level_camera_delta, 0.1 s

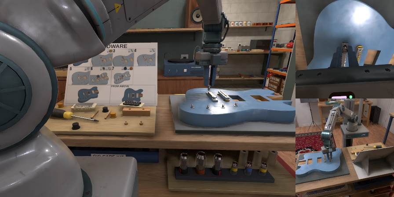R 244 166 694, 0 100 0, 99 0 14, 14. Camera 1134, -1 31 95, 100 2 0

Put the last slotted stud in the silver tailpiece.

R501508500500500500497
